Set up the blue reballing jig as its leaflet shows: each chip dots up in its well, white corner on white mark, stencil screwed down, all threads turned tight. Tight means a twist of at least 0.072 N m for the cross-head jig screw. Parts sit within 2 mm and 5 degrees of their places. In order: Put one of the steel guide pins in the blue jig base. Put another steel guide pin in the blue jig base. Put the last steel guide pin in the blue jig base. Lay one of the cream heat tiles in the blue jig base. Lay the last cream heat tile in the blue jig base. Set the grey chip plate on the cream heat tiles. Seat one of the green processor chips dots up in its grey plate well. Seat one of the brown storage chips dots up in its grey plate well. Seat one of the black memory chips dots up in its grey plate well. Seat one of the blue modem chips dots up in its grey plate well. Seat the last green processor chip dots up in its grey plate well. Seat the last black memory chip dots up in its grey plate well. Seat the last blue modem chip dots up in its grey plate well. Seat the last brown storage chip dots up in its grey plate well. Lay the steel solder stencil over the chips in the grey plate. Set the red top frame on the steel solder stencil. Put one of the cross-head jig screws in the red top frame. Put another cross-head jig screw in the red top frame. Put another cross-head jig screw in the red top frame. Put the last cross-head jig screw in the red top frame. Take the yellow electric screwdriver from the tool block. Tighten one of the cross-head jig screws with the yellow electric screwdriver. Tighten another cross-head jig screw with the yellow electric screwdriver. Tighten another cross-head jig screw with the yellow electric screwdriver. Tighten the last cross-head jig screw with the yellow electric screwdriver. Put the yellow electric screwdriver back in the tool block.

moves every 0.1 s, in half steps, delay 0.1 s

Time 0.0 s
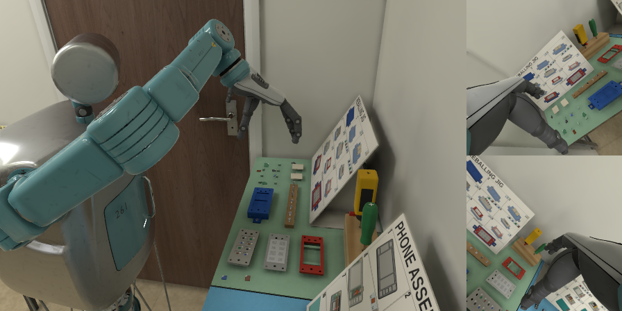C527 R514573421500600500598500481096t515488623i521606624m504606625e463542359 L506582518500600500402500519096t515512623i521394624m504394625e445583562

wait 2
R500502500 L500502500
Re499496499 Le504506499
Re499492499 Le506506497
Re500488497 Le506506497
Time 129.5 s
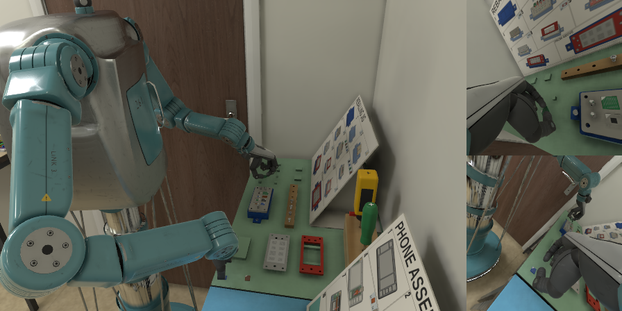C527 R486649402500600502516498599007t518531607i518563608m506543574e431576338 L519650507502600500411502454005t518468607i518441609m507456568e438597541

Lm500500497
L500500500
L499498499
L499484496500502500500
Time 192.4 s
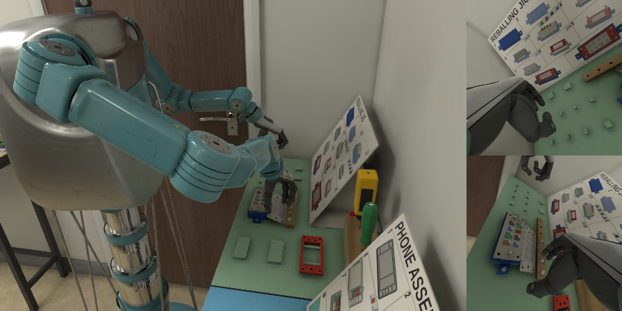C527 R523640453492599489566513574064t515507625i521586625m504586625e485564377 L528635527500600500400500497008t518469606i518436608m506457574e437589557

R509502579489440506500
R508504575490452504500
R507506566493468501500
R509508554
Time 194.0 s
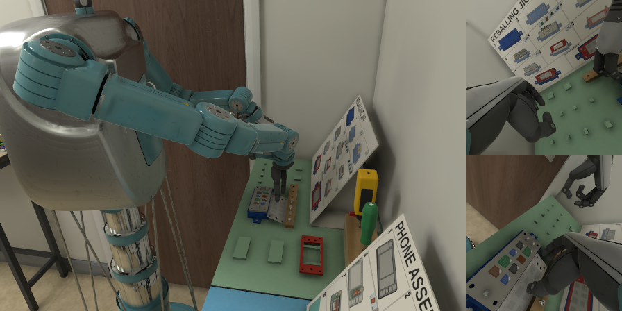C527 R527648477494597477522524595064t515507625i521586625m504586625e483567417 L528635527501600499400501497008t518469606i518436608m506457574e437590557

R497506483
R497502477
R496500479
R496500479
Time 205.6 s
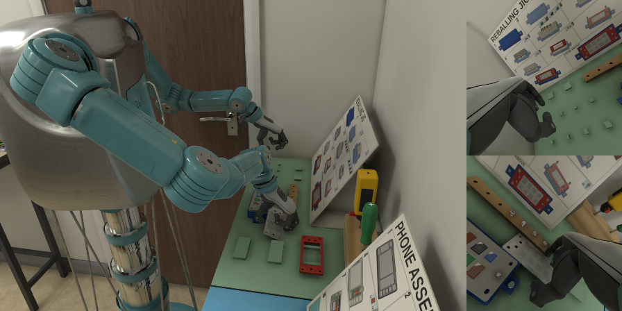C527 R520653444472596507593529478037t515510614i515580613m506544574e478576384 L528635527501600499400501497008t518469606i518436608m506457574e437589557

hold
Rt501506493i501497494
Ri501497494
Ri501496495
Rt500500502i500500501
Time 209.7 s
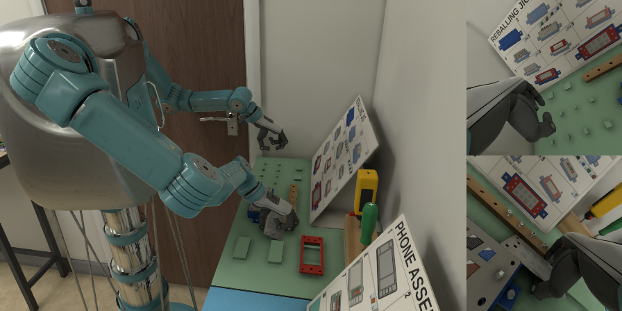C527 R523657443502600499597498477019t516521606i517567608m506544574e475580386 L528635527501600499400501497008t518469606i518436608m506457574e437589557

Ri501495500
Rt500499500i500495500
Ri500495500
Ri500495500
Ri500495500
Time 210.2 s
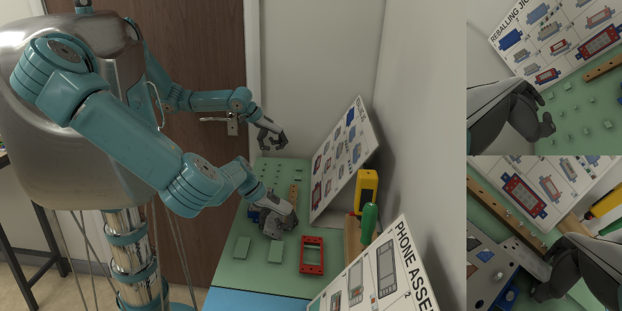C527 R523657443502600499597498477019t516519607i518562608m506544574e475580386 L528635527501600499400501497008t518469606i518436608m506457574e437589557

Ri501495500
Ri501494500
hold
Ri500494500
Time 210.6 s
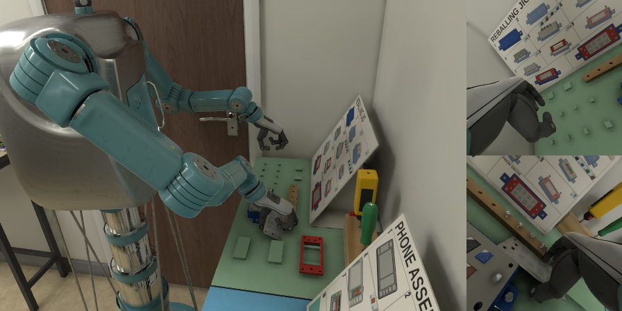C527 R524657443503600499597497476018t516518607i518560608m506544574e475580385 L528635527501600499400501497008t518469606i518436608m506457574e437589557

R493508501
Ri501494499
Ri501494499
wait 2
Rt500503500i500498499
Rt501505499i501496498m500500498
Rt500507498i501494497m500500497
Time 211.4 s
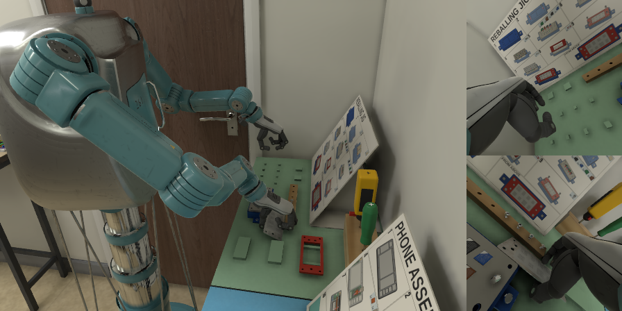C527 R524657443503600500597497476016t516519607i519556608m506544574e475580385 L528635527501600499400501497008t518469606i518436608m506457574e437589557

Rt500506498m500500497
Rt500501500i500497500m500500497
Rt500498500m500500497
Rm500500497
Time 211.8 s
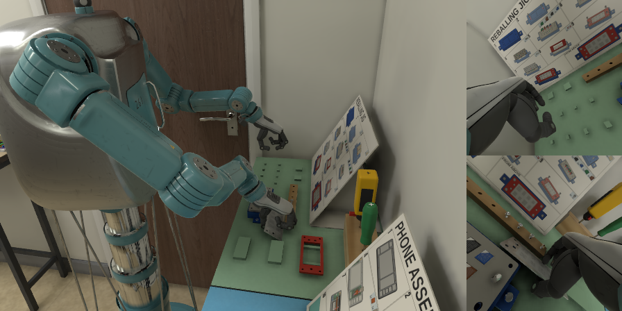C527 R523657443503600500597497476010t517524606i519555606m506544571e475580385 L528635527501600499400501497008t518469606i518436608m506457574e437589557

hold
Rt500501500
R494506500t500501500i500499500
R494504500t500501500i500501500m500500501
R494502500t500499500
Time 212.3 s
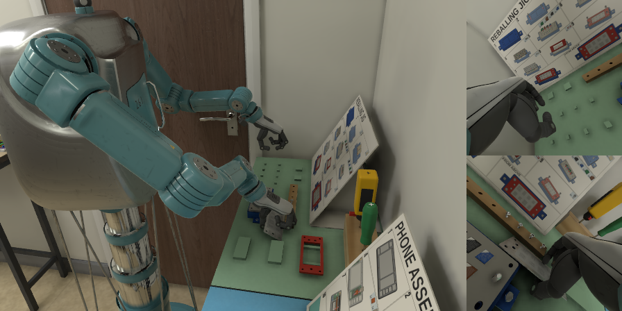C527 R523657443503600500597497476012t517522606i519555606m507544568e475580385 L528635527501600499400501497008t518469606i518436608m506457574e437589557

Rt500497500i500502500
Rt499496500i500502500
Rt498496500i499504500
Rt498492505i497516501m500500502
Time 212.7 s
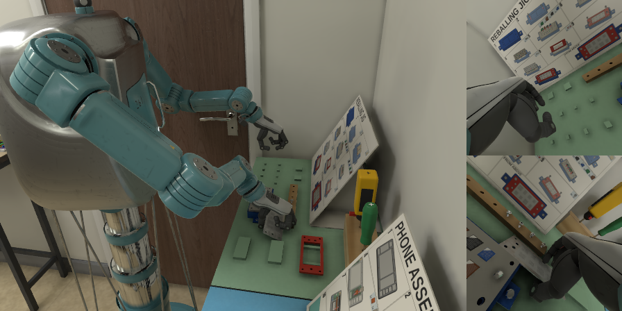C527 R523657443502600499597498477017t516519606i519557606m507544569e475580385 L528635527501600499400501497008t518469606i518436608m506457574e437589557

Rt499495503i497519501
R501500501501500504500t500498500i498512501m500500504
R500502500503500508500t500499499m500500504
R500502500503500508500t501499499
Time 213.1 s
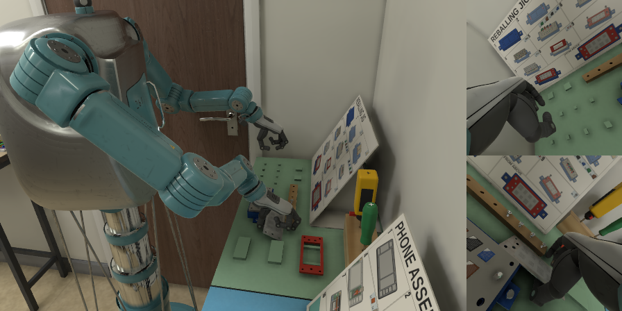C527 R523657443500600500597500477029t515515608i516575607m507544572e475580385 L528635527501600499400501497008t518469606i518436608m506457574e437589557

R500504500t501501499
R500504500t501502499
Rt501504499
Rt501504499i500500501
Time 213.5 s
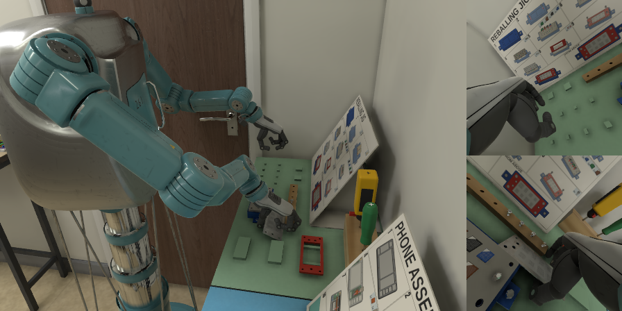C527 R523657443497600501597503477028t516516607i516574607m506544574e475580385 L528635527501600499400501497008t518469606i518436608m506457574e437589557

hold
Rt500501500
hold
R493502501
R490502501
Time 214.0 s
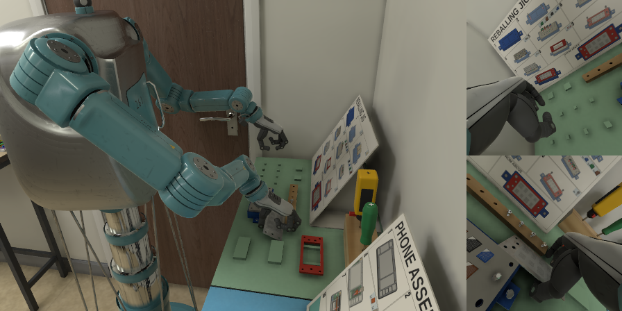C527 R523657443497600501597503477025t517519606i516574607m506544574e475580385 L528635527501600499400501497008t518469606i518436608m506457574e437589557

R489504503i500500501
R489504503
R487504501
R489504500
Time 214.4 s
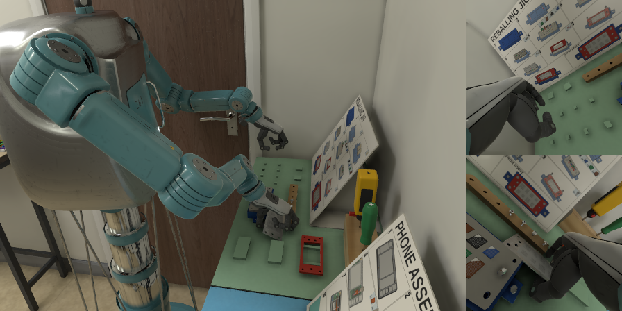C527 R521657444498600501597503477026t516519606i516576608m506544574e475580385 L528635527501600499400501497008t518469606i518436608m506457574e437589557

Ri500498500
hold
hold
R497498500
R497494500
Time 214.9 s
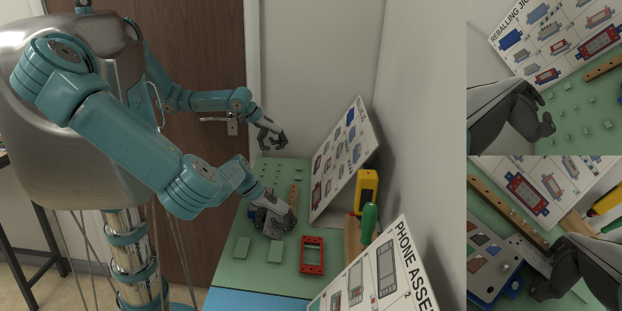C527 R520657444497600501597503477025t517519606i516575608m506544574e474581385 L528635527501600499400501497008t518469606i518436608m506457574e437589557

R499494501
R500496500
Ri500501500
hold
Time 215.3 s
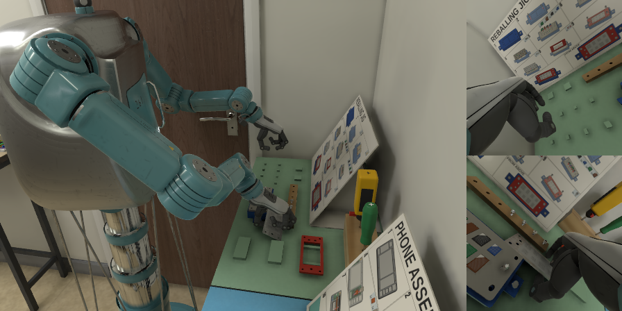C527 R520656444497600501597503477025t517519606i516574608m506544574e474580384 L528635527501600499400501497008t518469606i518436608m506457574e437589557

hold
R496498501t499497501i499503500
R490494501
R489492503499500499500t500497500i500503500
R489490503499500496500
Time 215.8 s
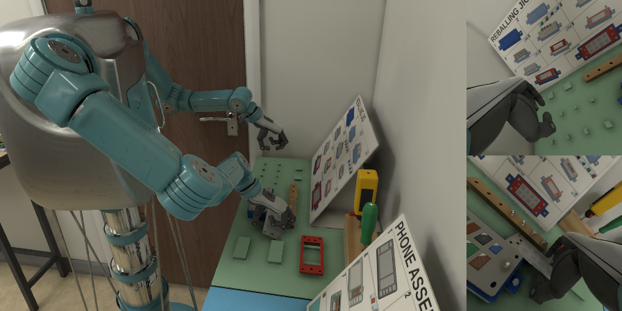C527 R518655444497600501597503477029t516517607i516577608m506544574e474580384 L528635527501600499400501497008t518469606i518436608m506457574e437589557

R492486503
R496480501500498497500
R501468501500492497500
R504456501499484499500e518474479
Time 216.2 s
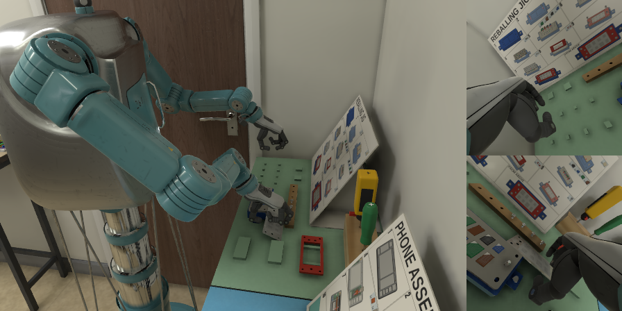C527 R517651445500600500598500478030t516516607i516578608m506544574e474580383 L528635527501600499400501497008t518469606i518436608m506457574e437589557

R507450504500464500500e524460465
R509450506500446500500e524454453
R506458506500448500500e517458457
R504470504500460500500
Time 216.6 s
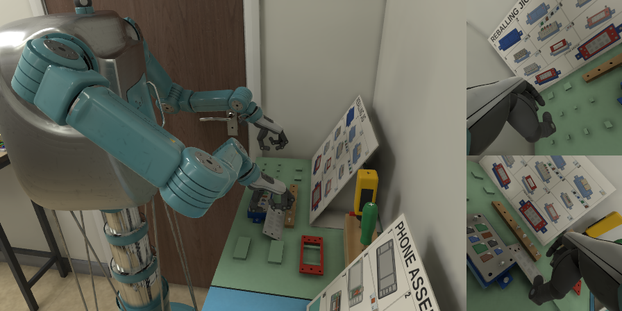C527 R519641445501600500600499507030t516516607i516578608m506544574e478573376 L528635527501600499400501497008t518469606i518436608m506457574e437589557

R504484504500478500500
hold
hold
hold
Re491512497
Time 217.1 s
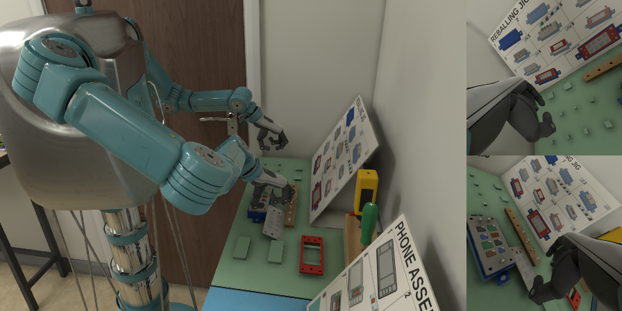C527 R519638446501600500598499520030t516516607i516578608m506544574e480569372 L528635527501600499400501497008t518469606i518436608m506457574e437589557

Re476532496
Re462548496
Re455552500
R500502500500500500500e453552505
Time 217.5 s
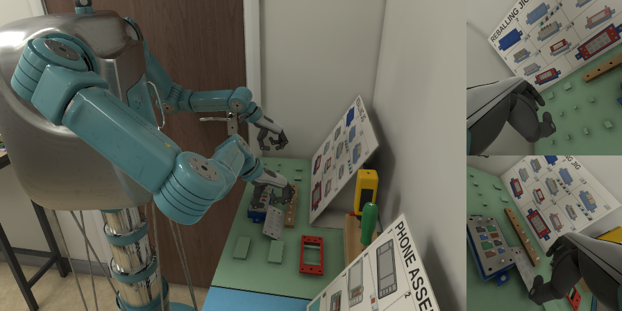C527 R519638446500600500598500520030t516516607i516578608m506544574e475575371 L528635527501600499400500497008t518469606i518436608m506457574e437589557

Re453552510
Re452550514
Re451546519
Re451544521
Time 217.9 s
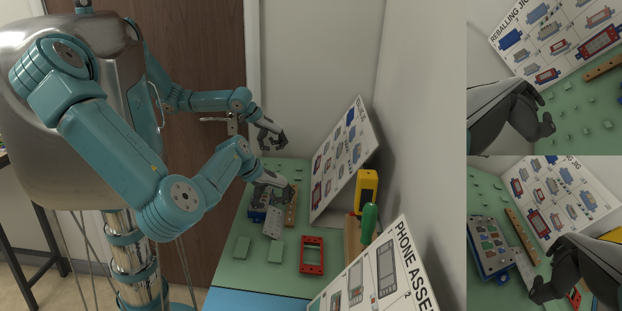C527 R519638446500600500598500520030t516516607i516578608m506544574e466585373 L528635527500600499400500497008t518469606i518436608m506457574e437589557

R499500499e463530517
hold
hold
hold
